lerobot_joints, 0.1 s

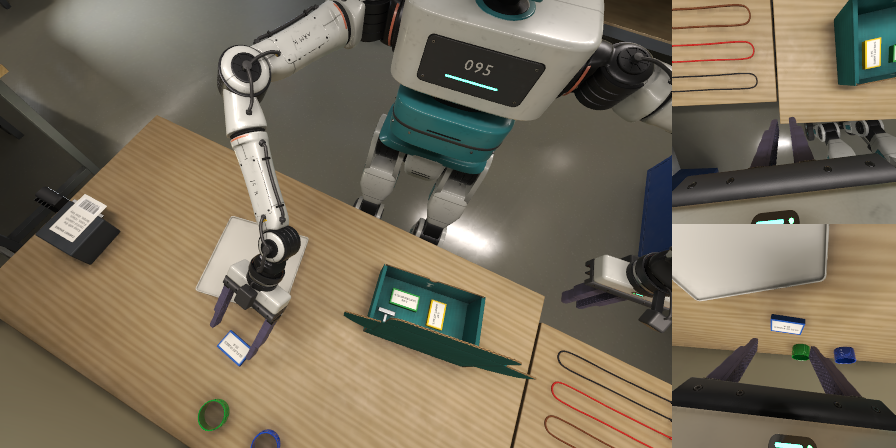R joints 93 30 -123 74 48 -46 -90, 717 -275 78, 68 -19 -71, 27 96 -1, 96. L joints 73 79 -72 116 87 -93 37, 380 379 141, 0 0 -100, 0 -100 0, 20. Torso joints 360. Base. Camera 708 -65 809, -40 -13 -91, -37 93 3
{"right_j1.pos": 92.6, "right_j2.pos": 29.6, "right_j3.pos": -123.1, "right_j4.pos": 73.6, "right_j5.pos": 47.9, "right_j6.pos": -46.1, "right_j7.pos": -90.0, "right_grip.pos": 75, "left_j1.pos": 73.0, "left_j2.pos": 78.6, "left_j3.pos": -72.2, "left_j4.pos": 116.0, "left_j5.pos": 87.3, "left_j6.pos": -92.6, "left_j7.pos": 36.9, "left_grip.pos": 16, "t1.pos": 360.3, "forward.pos": 0.0, "left.pos": 0.0, "turn_left.pos": 0.0}

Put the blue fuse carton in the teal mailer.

{"right_j1.pos": 89.4, "right_j2.pos": 27.7, "right_j3.pos": -122.8, "right_j4.pos": 68.6, "right_j5.pos": 47.6, "right_j6.pos": -43.2, "right_j7.pos": -90.5, "right_grip.pos": 75, "left_j1.pos": 73.0, "left_j2.pos": 78.5, "left_j3.pos": -72.2, "left_j4.pos": 115.9, "left_j5.pos": 87.3, "left_j6.pos": -92.7, "left_j7.pos": 36.9, "left_grip.pos": 16, "t1.pos": 360.2, "forward.pos": 0.1, "left.pos": 0.0, "turn_left.pos": 0.0}
